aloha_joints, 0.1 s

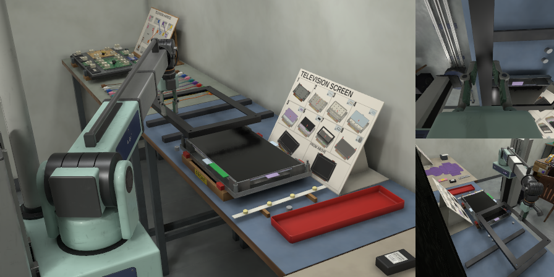R joints -58 93 211 211 0 -93 -32, 512 749 935, -1 0 -100, 100 0 -1, 32. Torso joints 631. Base. Camera -118 -1017 1632, 37 84 -40, 90 -43 -6
[-1.016, 1.618, 0.211, 0.211, 0.006, -1.623, -0.551, 0.34, 0.631, 0.000, 0.000, 0.000]

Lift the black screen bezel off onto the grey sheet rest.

[-1.059, 1.614, 0.243, 0.243, 0.002, -1.612, -0.510, 0.00, 0.631, 0.000, 0.000, 0.000]
